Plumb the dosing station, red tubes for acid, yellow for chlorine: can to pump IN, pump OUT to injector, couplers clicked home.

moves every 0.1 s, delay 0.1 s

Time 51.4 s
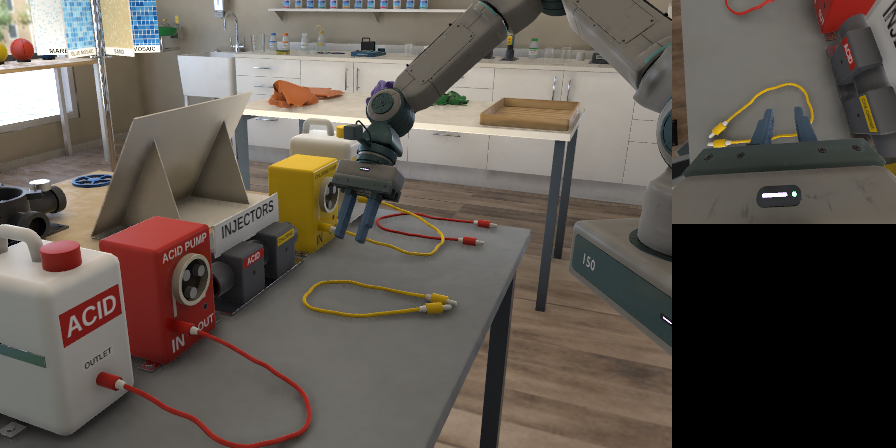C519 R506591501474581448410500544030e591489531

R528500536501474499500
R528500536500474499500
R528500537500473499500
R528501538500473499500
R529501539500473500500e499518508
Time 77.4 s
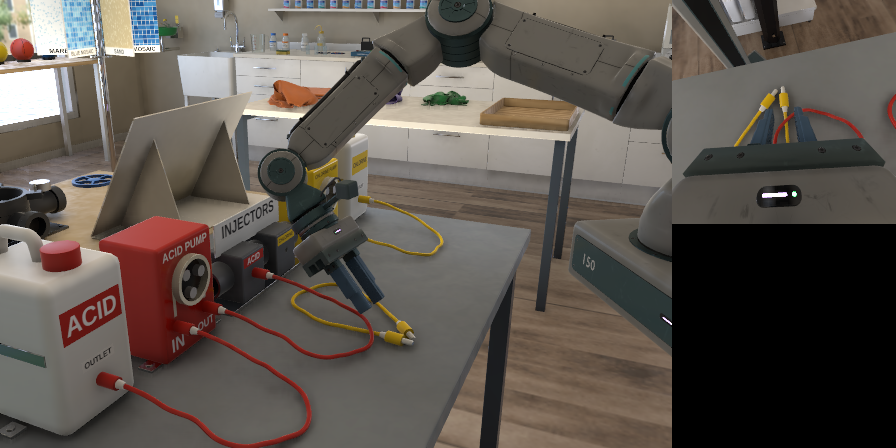C519 R513604460558574465447501415026e545506503

R516517490500499501500e500504503
R514519491e499507503
R510517493e498508502
R506513496e498506500
R503509498e498506500
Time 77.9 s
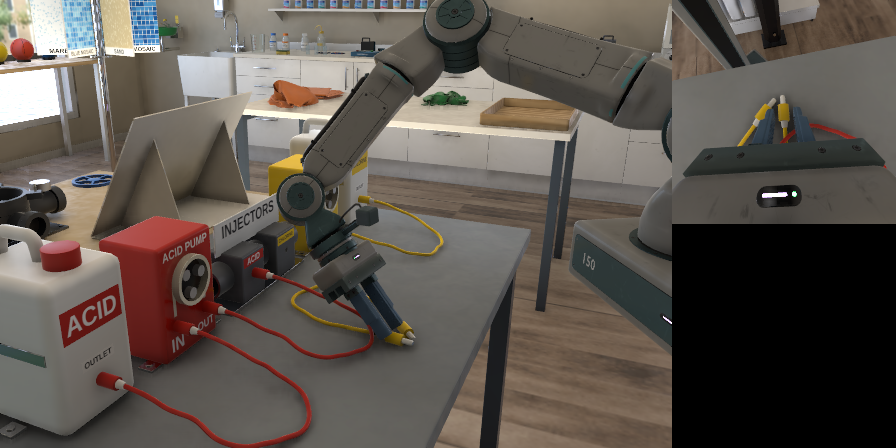C519 R519612456557574465448500415026e544509503

R501506497
R501504495
R500501496
R500500498
hold
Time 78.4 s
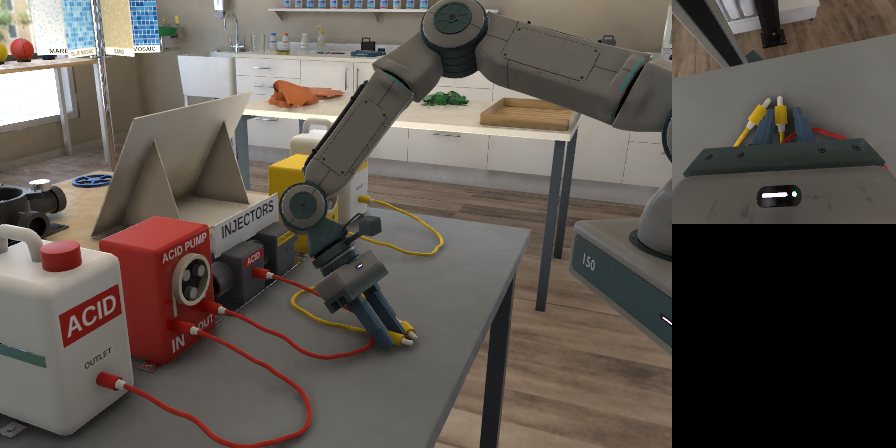C519 R519614455557574465448500415026e543510503

hold
hold
R500500500500500500474
hold
hold
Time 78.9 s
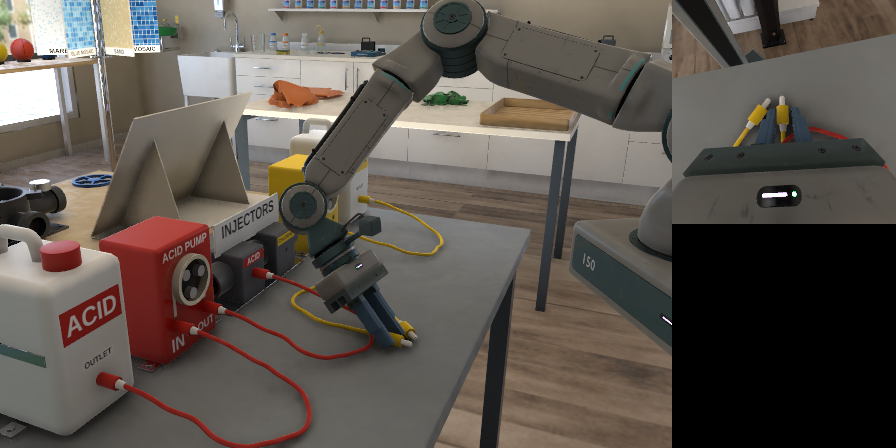C519 R519614454557574465448500415015e543510503

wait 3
R503491502501501500500
R506482504501503500500
R508474508500508500500
R509474513499513500500
R509476519500517500500
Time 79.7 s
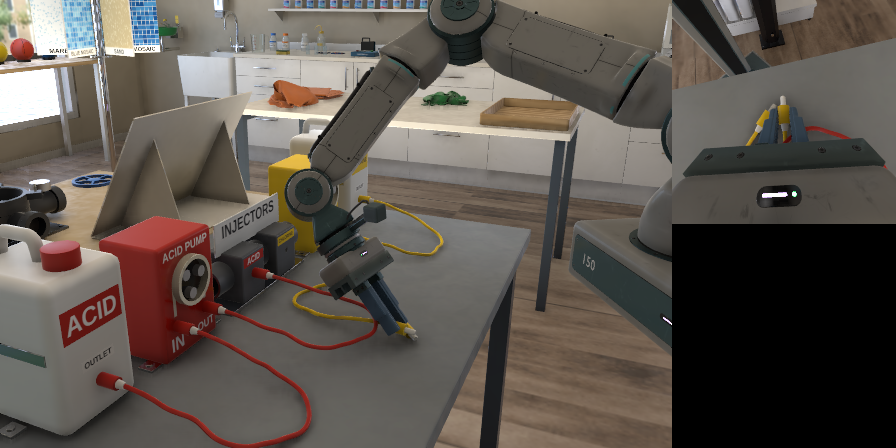C519 R522607457554575462442501419015e550501507

R510479523500520500500e534478525
R509483525500521500500e535482525
R508486526499521500500e534485523
R505489525500521500500e531487519
R502491524500521500500
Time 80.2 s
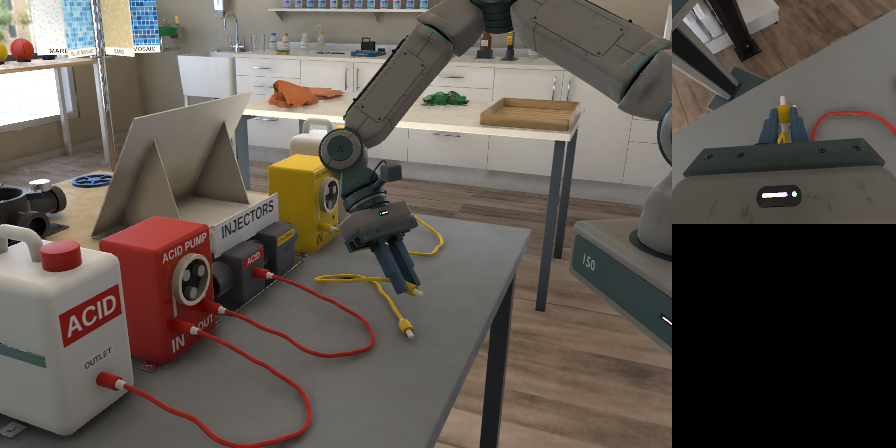C519 R526597468538575445417500444015e566491518

R500492524500520500500
R498493524500520500500
R495493523500521500500
R493494522500521500500
R491494521500521500500
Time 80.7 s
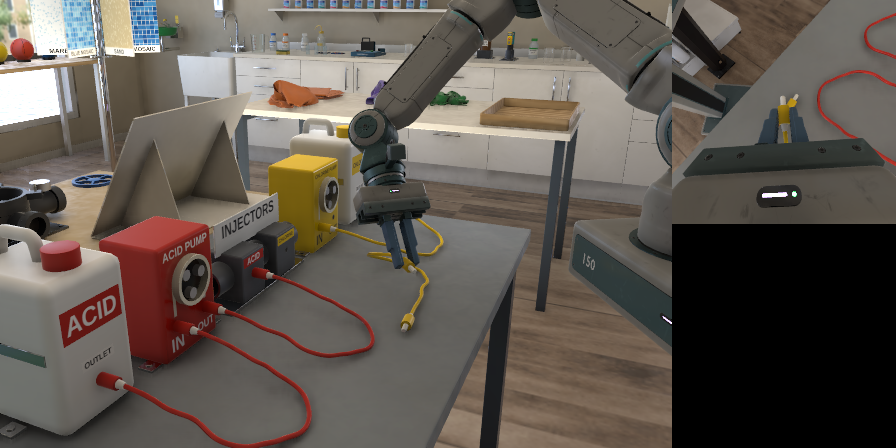C519 R525594480516575436403500477015e579487524

R489495520500521500500
R488495518500520500500e518497507
R487495518500520500500
R486496517500521501500
R485496517500521501500
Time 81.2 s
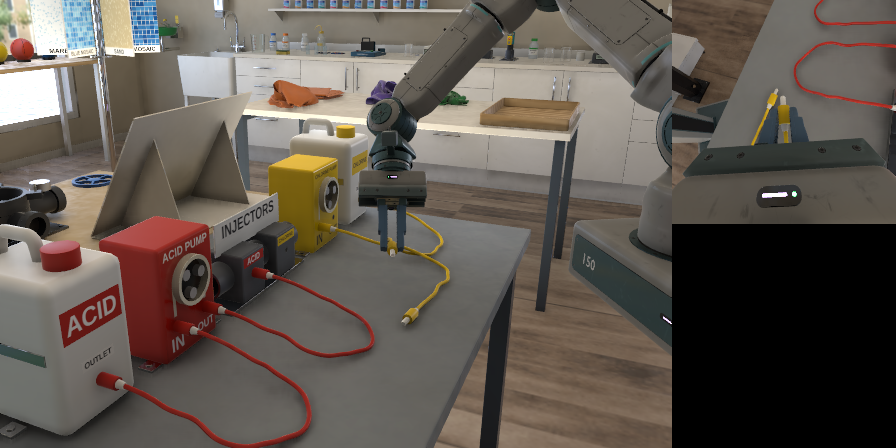C519 R520591490492575434401501512015e587485526

R486497517500521500500
R486497518500521500500
R488498519500521500500
R490497520500521501500
R493498521500521501500
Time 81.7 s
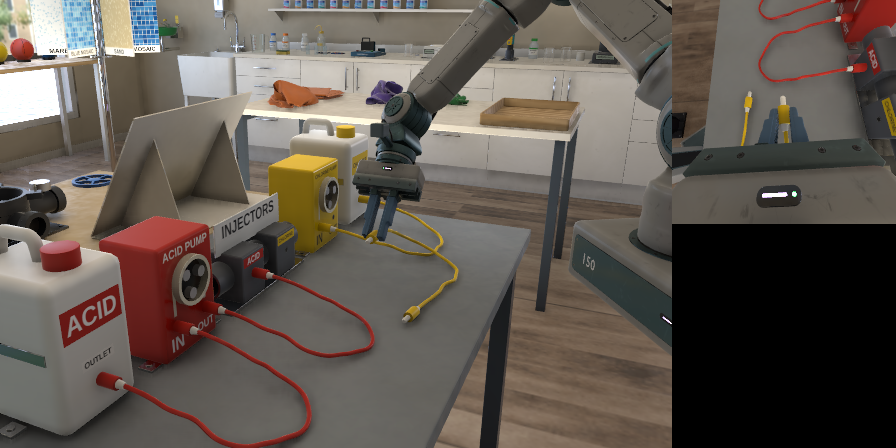C519 R513590499469575442412500547015e593482527

R495498522500520500500
R497499523500520500500
R498500523500521500500
R501500523500521500500
R502500524500521500500
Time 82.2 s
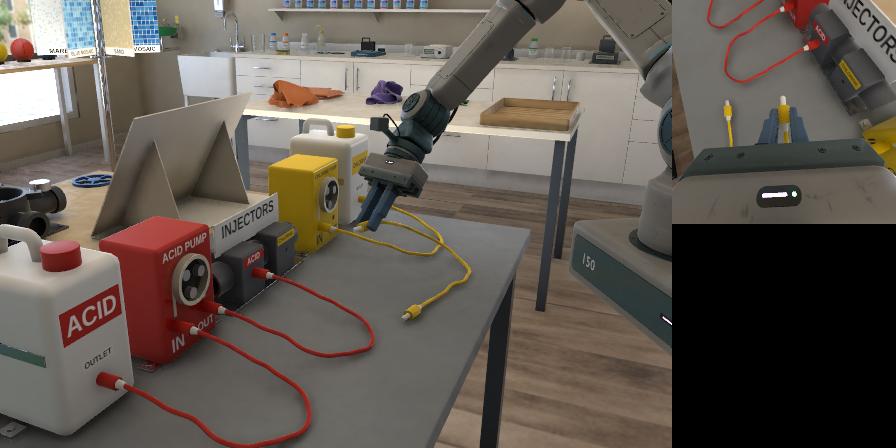C519 R511589510450575457435500576015e601481528

R503501524500520500500
R505501525500521500500
R507501524501521500500
R508501524501521501500
R509502525500520501500
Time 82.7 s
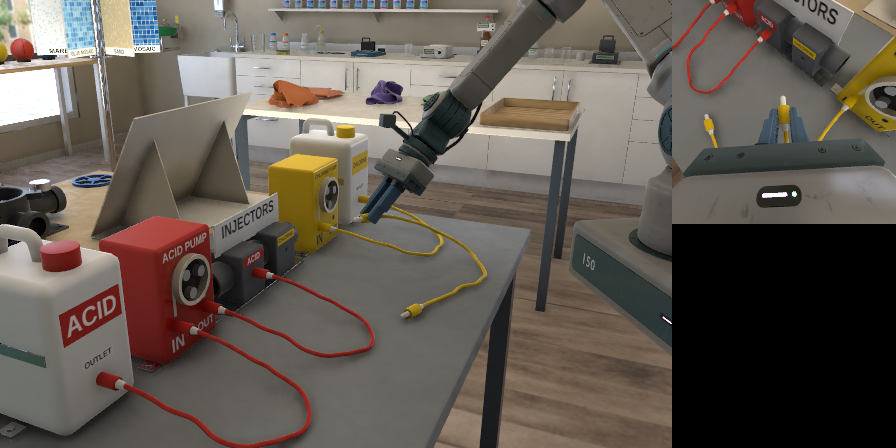C519 R513590522438575478466499594015e610481530

R510503527500520500500
R509503528500521500500
R508504528500521500500
R507506530500521500500
R505508533500521500500e510515509
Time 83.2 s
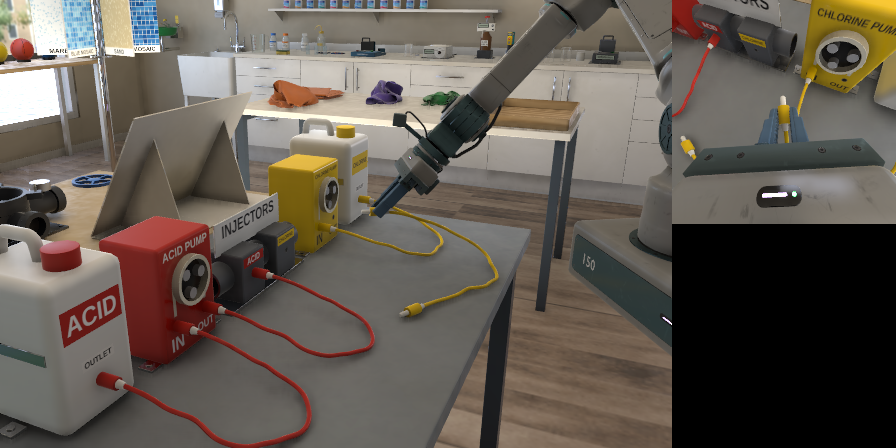C519 R517591535433575499498500600015e619485533

R500511534500521500500e503518510
R496514536501520501500e498522512
R489517532501518500500e490526513
R484518526500515500500e485527512
R483516517500510500500e482522508
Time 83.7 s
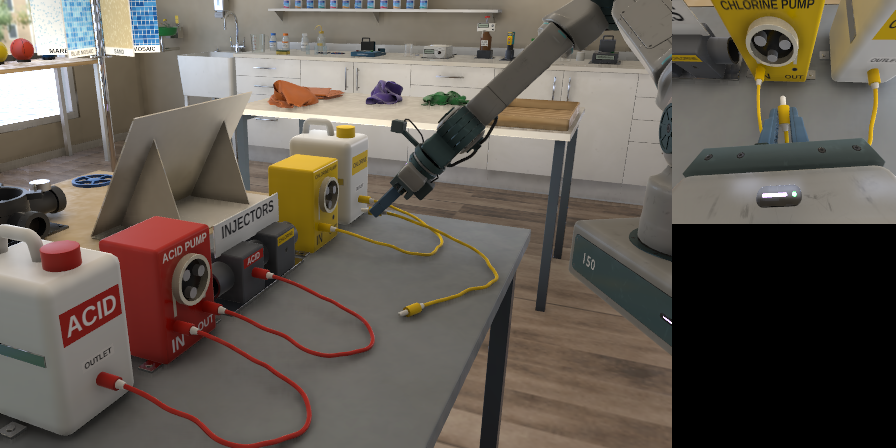C519 R516598553438574524535499594015e618497540

R486513511500506500500
R492507505
hold
hold
hold
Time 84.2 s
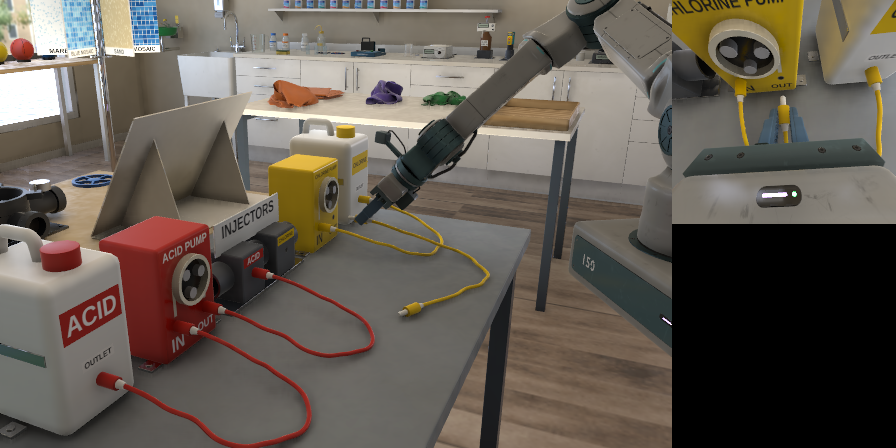C519 R511603557440575528542499591015e613501541

R489502504500499500500
R479503507500499499500
R478503507
R485500505
R492499504
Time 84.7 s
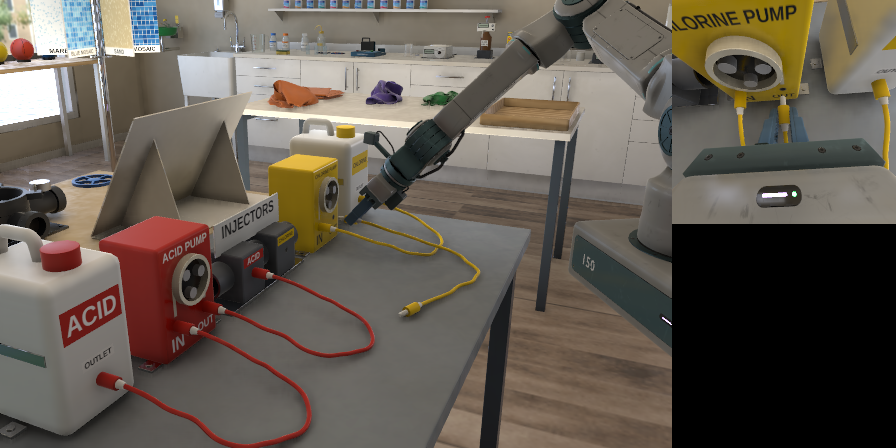C519 R504604559440575527541499591015e605501540

R493499504
R495500502
hold
hold
R494499502
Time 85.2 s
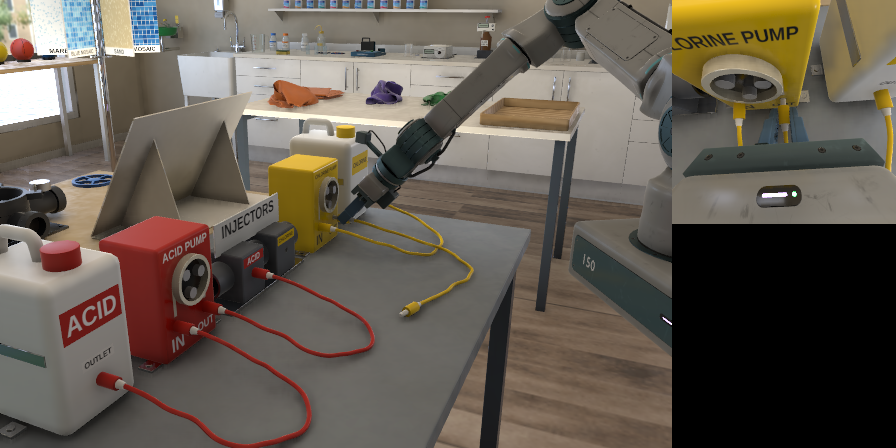C519 R503604561440575528541499591015e603501540

R488500504
R485500506
R485499506
R485499506
R490499503
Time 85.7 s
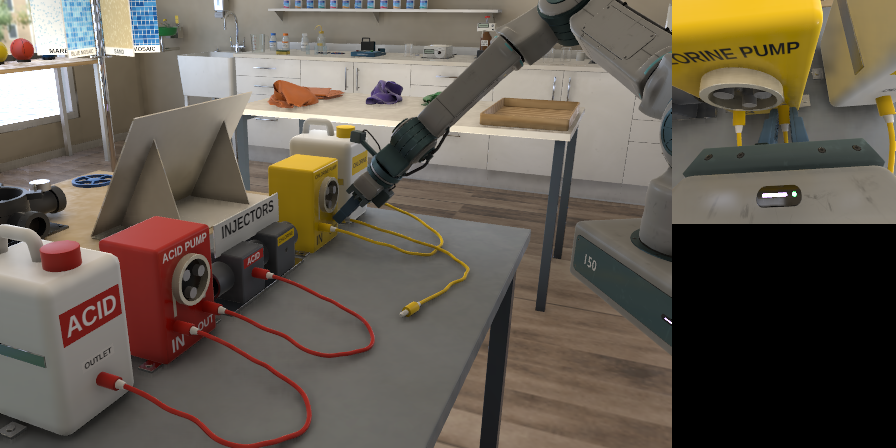C519 R500604562441576527541499591015e597499538

R496499501501499502500
R501499498
R502499498
hold
R502499498
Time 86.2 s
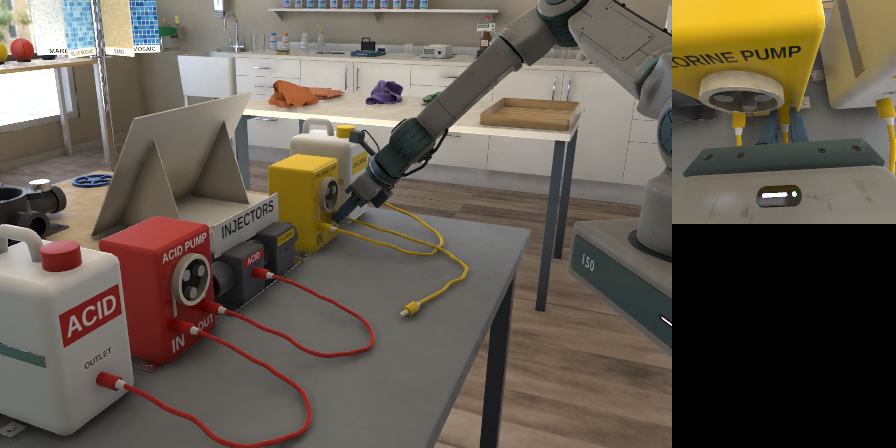C519 R500604562440575528541499591015e600501539

hold
R501499497
R501499497500500500515
R500499498
hold
R499500501
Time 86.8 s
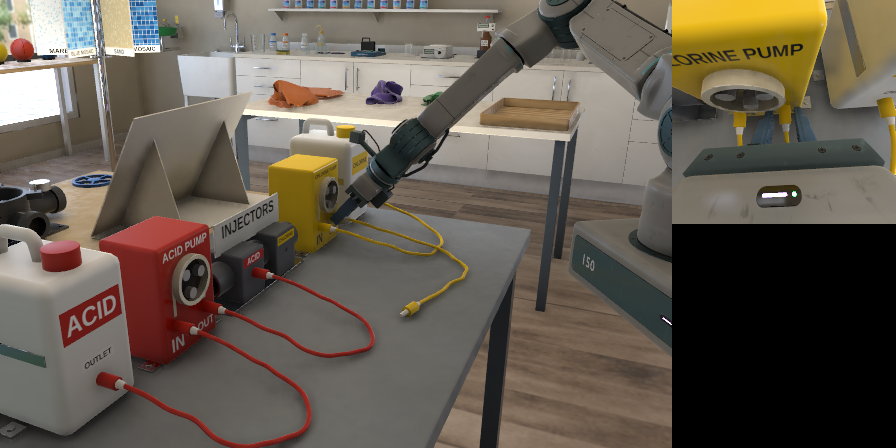C519 R500604562440575528541499591030e600501539

R503497498
R512491493
R521484485500498501500
R527481477501494502500
R527481470501489504500
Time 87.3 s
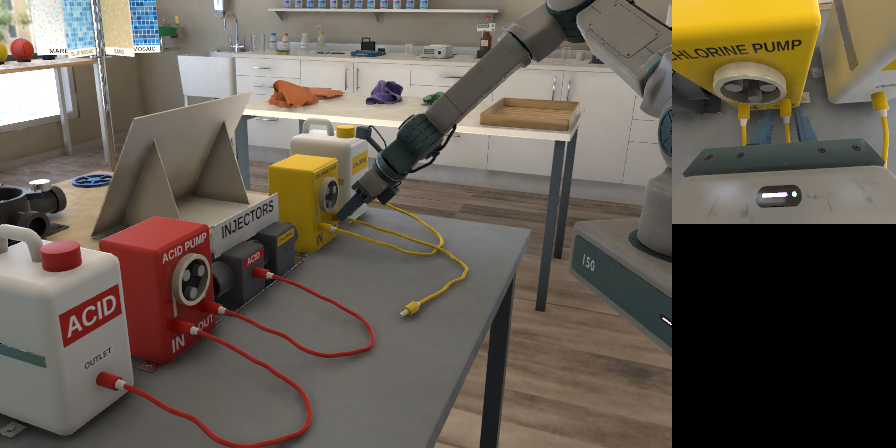C519 R505599558439575527539499592030e609497539

R525483465502485506500
R522487463501482507500
R518490463501480506500
R516493464501480505500
R514496464500480504500
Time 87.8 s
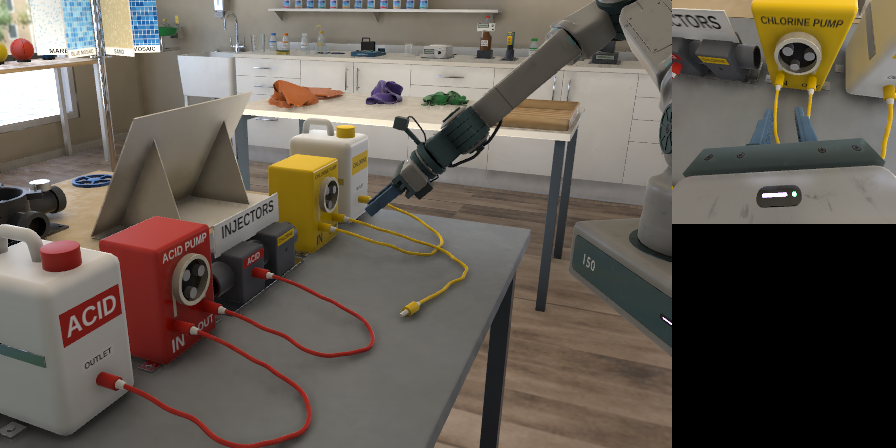C519 R516593542428568512516499599030e626498540

R514498465499480504500
R512499465499479503500
R512500465499479502500
R512500465500479500500
R512501465500479499500
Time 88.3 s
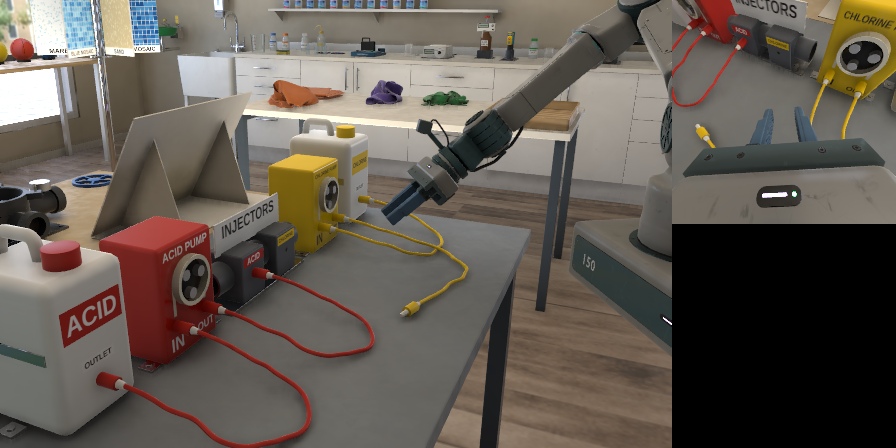C519 R523591522425564482477499597030e634497539

R512503464500479498500
R513504464501480497500
R514505464502480496500
R514506463503480496500
R513509462503480495500
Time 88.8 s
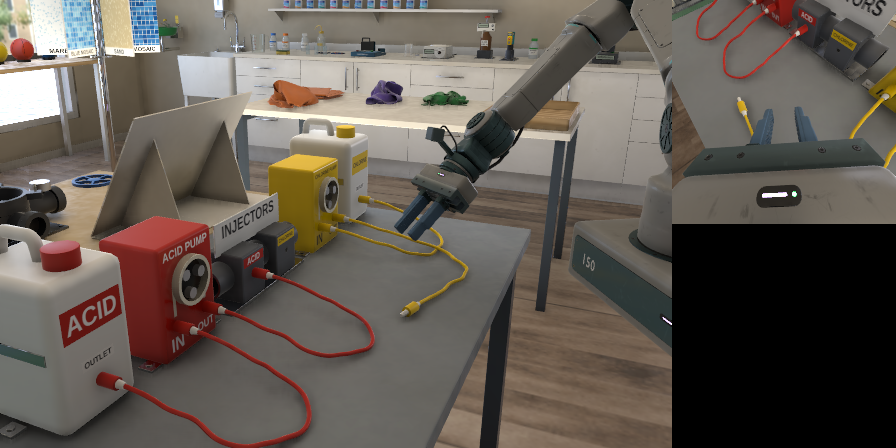C519 R529593504438568459444499583030e626490536

R512513463503482495500
R511516466504484496500
R508518473503488496500
R504518482503491497500
R501515491502494498500
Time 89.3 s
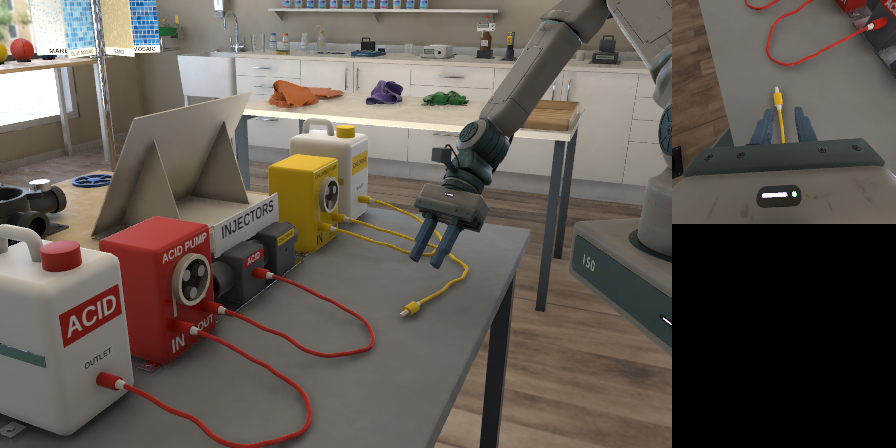C519 R535600488456574449424500565030e612488535

hold
hold
hold
R496504495
R493509491
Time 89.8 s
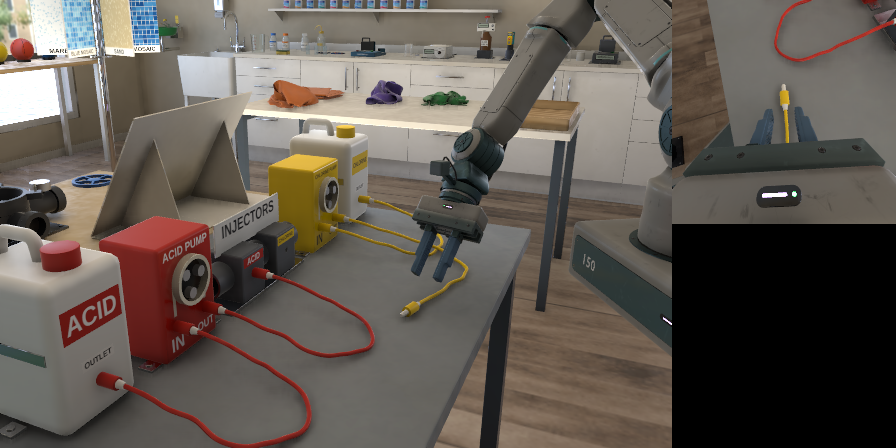C519 R535603487459575448421500562030e609490535

R489514486
R487517485499500500500
R488518485
R490516488
R494512493
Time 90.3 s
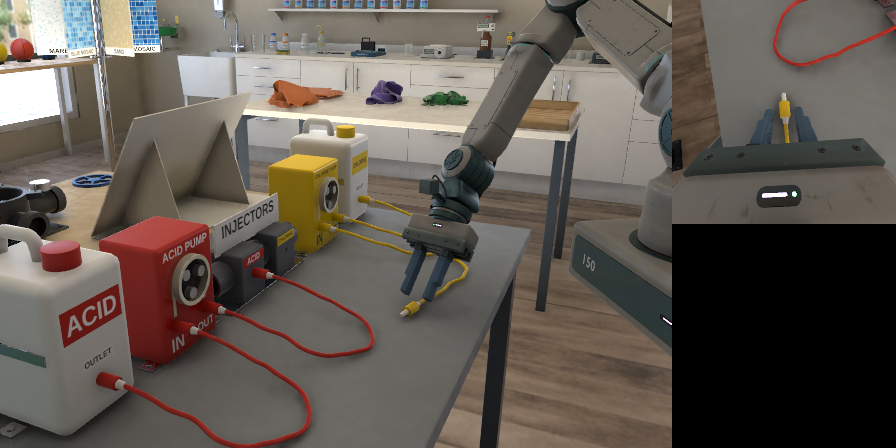C519 R529611480459574447421501562030e600499538

R496508496
hold
R499501499
hold
hold
R500500500500500500470
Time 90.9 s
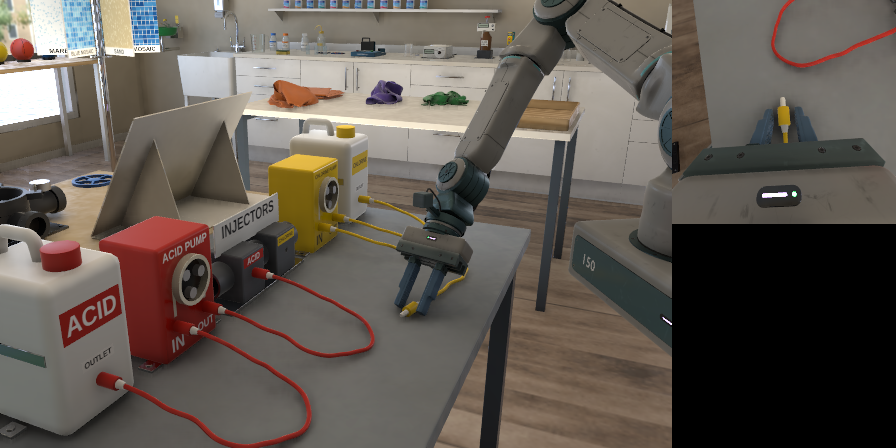C519 R528614478459574447421501562030e598501538

hold
hold
hold
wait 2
R500490500
R499480501501502499500
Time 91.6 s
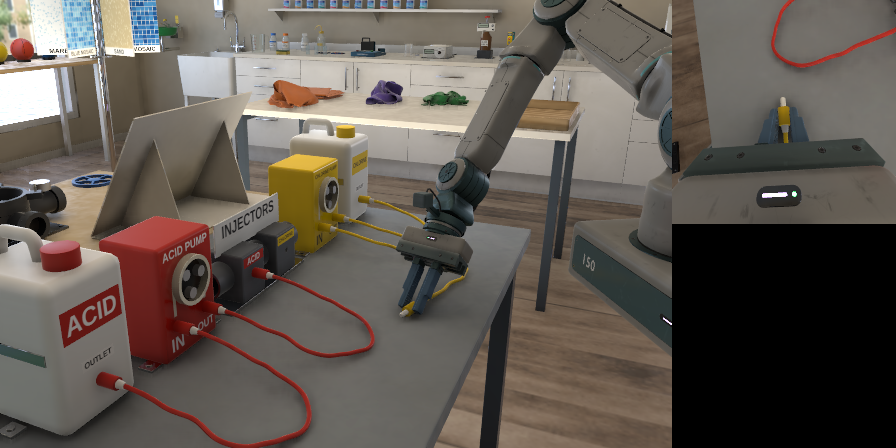C519 R528613478459574447421501562016e598500538

R496471504503507498500
R492469507505511496500
R488470512505515495500
R484475516505518495500
R482482518504519496500
